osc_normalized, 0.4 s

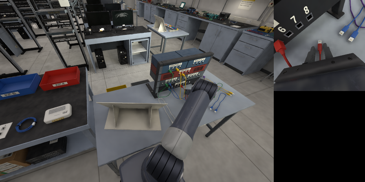R 517 -585 20, 62 -33 -71, -46 -89 1, 29. Base. Head -20 45. Camera 17 123 753, 66 -24 -71, -34 -94 0

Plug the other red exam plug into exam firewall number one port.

[-0.001, 0.001, -0.010, 0.000, 0.000, 0.000, 0.99, 0.000, 0.000, 0.000, 0.000, 0.000]
